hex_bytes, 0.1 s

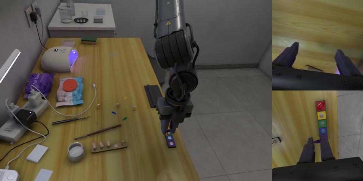R 139 472 393, 0 100 0, 98 0 18, 19. L 71 425 51, -12 99 -2, 16 0 -99, 94. Base. Camera 540, 4 63 78, 100 -7 0

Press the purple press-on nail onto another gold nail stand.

7BF8388017F97F883CDC1800800800800800800000800800800
